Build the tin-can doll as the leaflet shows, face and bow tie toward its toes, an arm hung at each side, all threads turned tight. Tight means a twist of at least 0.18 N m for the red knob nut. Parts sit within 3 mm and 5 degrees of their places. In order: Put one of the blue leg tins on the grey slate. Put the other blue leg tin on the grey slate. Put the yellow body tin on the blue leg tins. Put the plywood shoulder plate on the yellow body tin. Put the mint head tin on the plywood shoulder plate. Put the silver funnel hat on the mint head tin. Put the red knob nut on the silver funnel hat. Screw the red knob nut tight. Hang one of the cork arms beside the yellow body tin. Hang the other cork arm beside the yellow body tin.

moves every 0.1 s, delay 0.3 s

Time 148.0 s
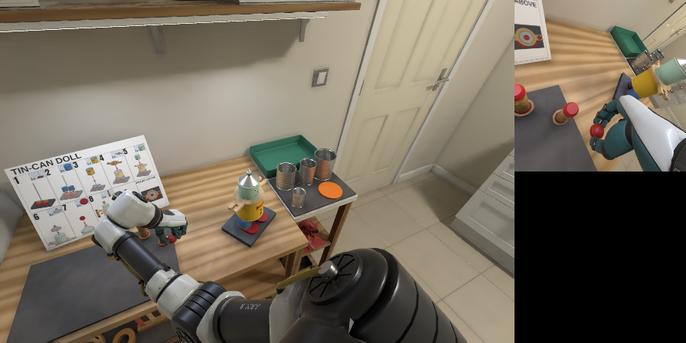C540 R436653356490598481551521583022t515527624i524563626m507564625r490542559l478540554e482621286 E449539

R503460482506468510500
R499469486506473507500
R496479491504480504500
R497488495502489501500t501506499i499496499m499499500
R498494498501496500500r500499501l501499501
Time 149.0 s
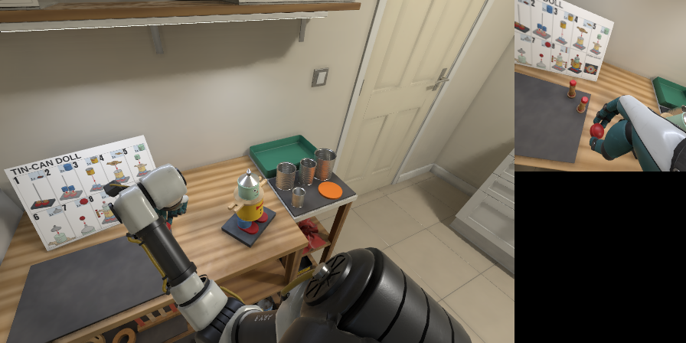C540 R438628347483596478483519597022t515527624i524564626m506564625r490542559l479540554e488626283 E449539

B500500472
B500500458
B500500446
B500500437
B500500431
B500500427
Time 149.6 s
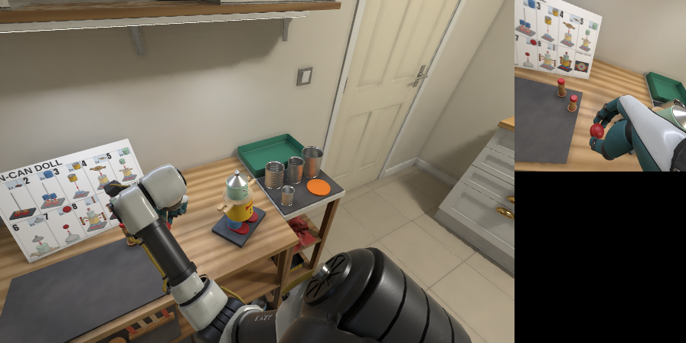C540 R438628347483596478483519597022t515527624i524564626m506564625r490542559l479540554e490626283 E449539

Rt500506499r500500501 B500500426
B500500428
B500500434
B500500442
B500500451
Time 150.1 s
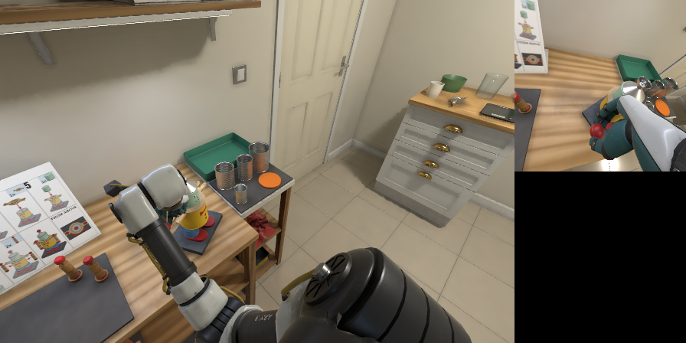C540 R438628347483596478483519597022t515527624i524564626m506564625r490542559l479540554e490626283 E449539

B500500464
B500500478
hold
hold
R499497500501499500500 B500500500
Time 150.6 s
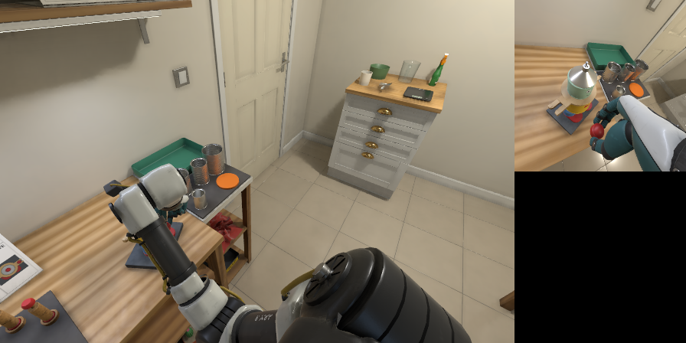C540 R438628347482596478483519597022t515527624i524564626m506564625r490542560l479540554e488626283 E449539

R497492506503494499500
R495484514505487499500
R490474523509477499500
R485467529512470498500
R478465530513465498500t501507498
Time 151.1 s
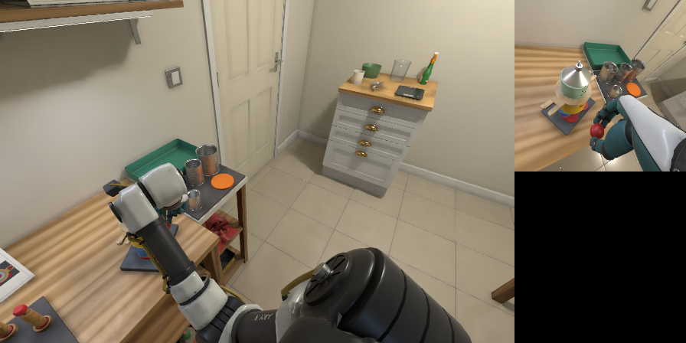C540 R438626349484597480477516596022t515527624i524564626m506564625r490542560l479540554e488624286 E449539

R472466527512463498500i500495499m500498499r500500499
R466469523511461498500t501508498l500500499
R461473517510462499500r500501498l500501499
R460480509507465499500i499494499
R462488502504469500500
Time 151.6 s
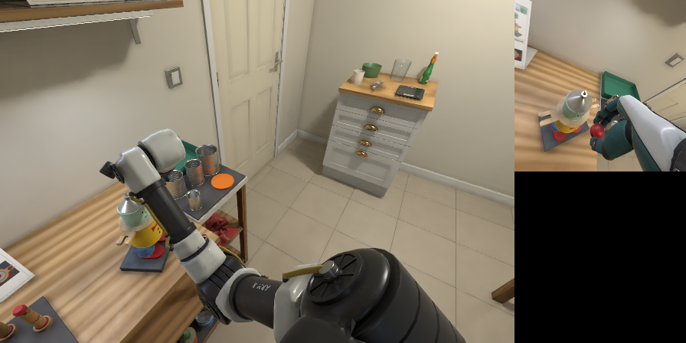C540 R428611364496600493429502571022t515527624i524564626m506564625r490542559l479540554e483612305 E449539

R470494497501476500500
R479498495500484501500
R489499495500492501500
hold
hold
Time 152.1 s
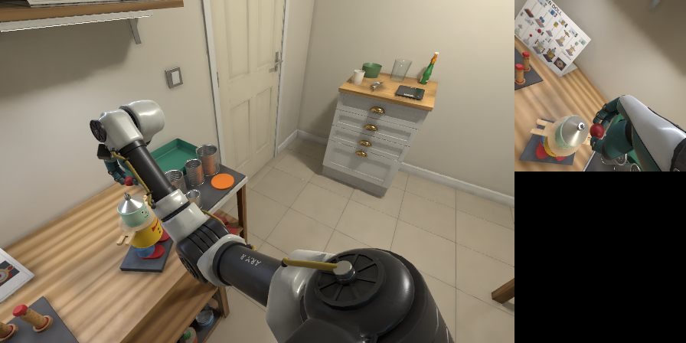C540 R411605368500600500403500525021t514527624i525563626m506564625r490542558l478541553e475599312 E449539

hold
hold
hold
hold
R500499497
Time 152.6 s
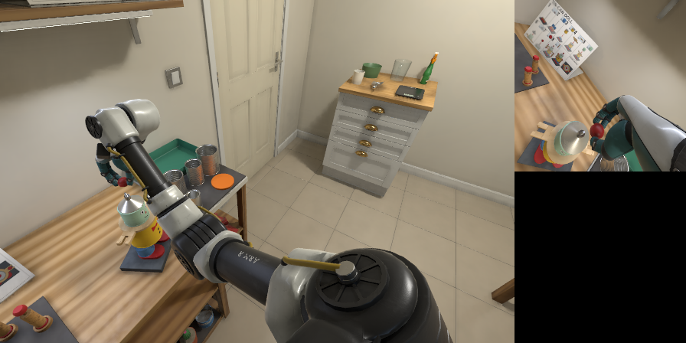C540 R409605367499600500402499521021t514527624i525563626m506564625r490542558l478541553e475599312 E449539

hold
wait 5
R502497493498500501500
R504498488497499503500
R504500488497499503500t502506499
R502503491498500502500t502505499m501499500
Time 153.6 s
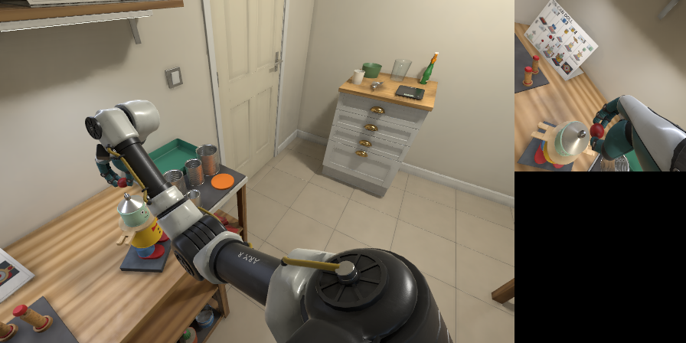C540 R409605366498600499402499521021t514527624i525563626m506564625r490542558l478541553e475599312 E449539

R501505495499500501500r500499501l500499501
R500507497
R500506499
R500505499
hold
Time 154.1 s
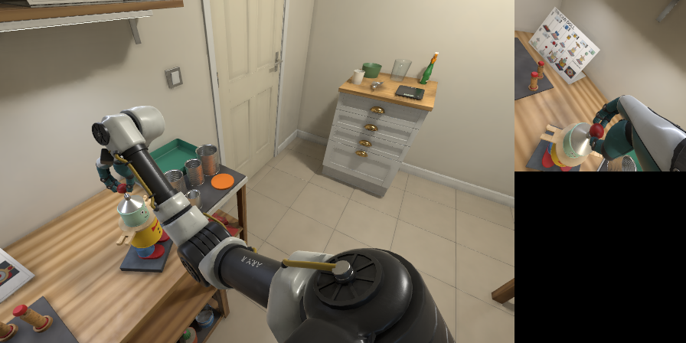C540 R410608363495600496402496520022t515527624i525563626m506564625r490542559l478541553e477603311 E449539

hold
hold
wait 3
R500500498
R500502498500501500500
R501503498500505500500
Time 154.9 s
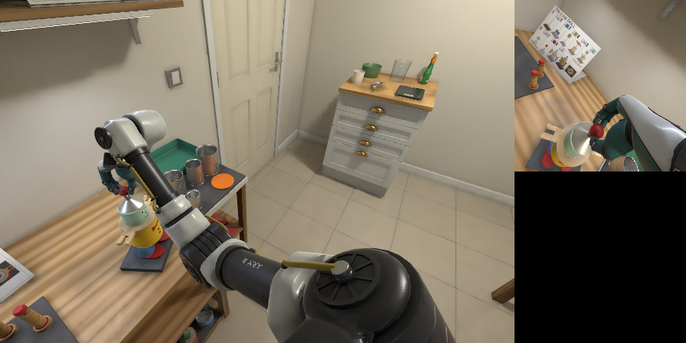C540 R410609363495600496402496520022t515527624i525563626m507564625r490541559l478540553e478604310 E449539

R501501498500511500500
R501500498500522500500
R501500498500533500500t503507499i498494498
R501500498500541499500i498493498m499497499
R501500498500544499500r499501499l501501499
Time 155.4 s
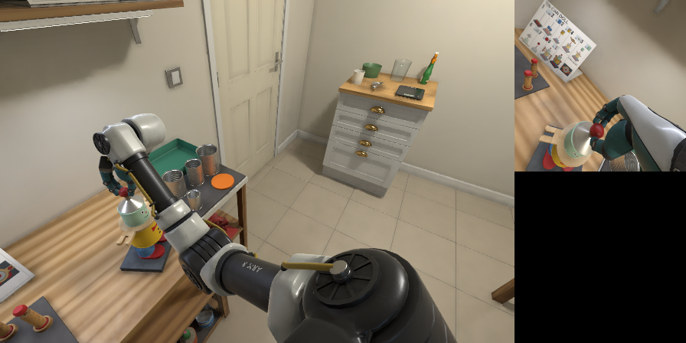C540 R410611363494600496407496535022t515527624i525563626m507564625r490541559l478540553e477606307 E449539

R500500498501546499500
R500500498501546499500t502507499
R500499498500546499500m500498500r500500499
R500500498500546499500
R500500498501546499500
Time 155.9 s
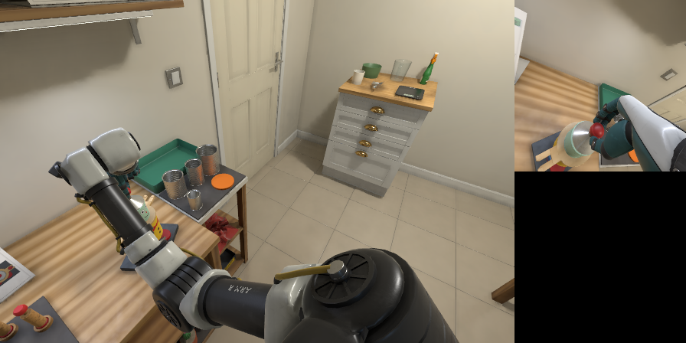C540 R410611363493600501456496590021t516527624i524564626m506563625r490542558l479541553e468607292 E449539

R500500498501544499500
R500500498500539499500
R500500498500533499500
R500500498500523500500
R501499498500515500500
